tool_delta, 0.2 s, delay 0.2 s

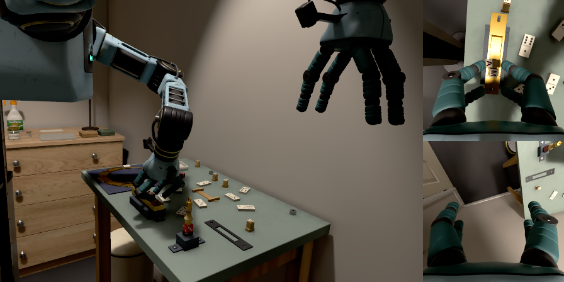R 186 23 405, 0 100 0, -34 0 94, 112, tips 19 -66 131, 19 66 131, -19 66 131, -19 -66 131. L -131 294 700, -26 92 30, 74 -1 67, 23, tips 19 20 131, 19 -20 131, -19 -20 109, -19 20 109. Base. Camera 343, 1 20 98, 100 -6 0

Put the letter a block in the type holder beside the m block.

R500500500i500500500 L502498497474482491501t500501500i500499501m500500501r500500500 B500500500
